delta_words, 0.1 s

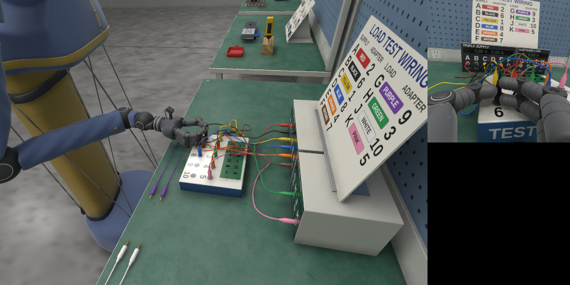R -57 544 693, 94 3 -33, -33 -1 -94, 3, tips 0 -14 159, 15 10 160, -15 12 160. Base. Camera 1416, -3 65 76, 100 5 0

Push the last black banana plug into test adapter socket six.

R down 1 tipaway 0 close 3t500500498i500503499m500501499 B500500500
